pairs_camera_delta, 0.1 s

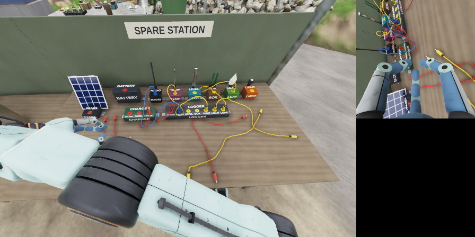R -293 46 456, 55 3 84, -54 78 32, 19, tips 0 -18 146, 15 9 146, -15 9 146. Base. Head -3 54. Camera 581, 0 -58 -81

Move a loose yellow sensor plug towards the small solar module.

position x=+1 y=+0 z=-1 thumb thumb_x=+0 thumb_y=+0 thumb_z=+0 index index_x=+0 index_y=+0 index_z=+0 middle middle_x=+0 middle_y=+0 middle_z=+0 | base forward=+16 left=+18 turn_left=+0.0 | head pan=-0.1 tilt=-0.1
